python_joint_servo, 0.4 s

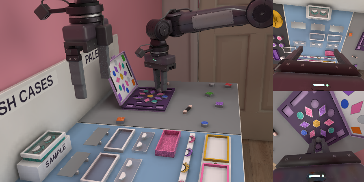R joints 3 7 10 82 -57 -83 -13, 437 -265 31, 0 0 -100, 87 -50 0, 20. L joints 93 43 -112 100 -70 -1 146, 470 201 208, 0 0 -100, 0 -100 0, 110. Torso joints 885. Base. Camera 212 715 391, 29 -89 -35, -96 -29 -7
right.servo_j([0.055, 0.121, 0.170, 1.428, -1.002, -1.445, -0.229])
right.gripper.move(0.020)
left.servo_j([1.628, 0.746, -1.956, 1.742, -1.221, -0.017, 2.556])
left.gripper.move(0.110)
torso.move(0.885)
base.move(0.000, 0.000, 0.000)

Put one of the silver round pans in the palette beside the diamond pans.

right.servo_j([0.056, 0.151, 0.132, 1.397, -0.968, -1.401, -0.228])
right.gripper.move(0.015)
left.servo_j([1.627, 0.744, -1.956, 1.738, -1.221, -0.016, 2.555])
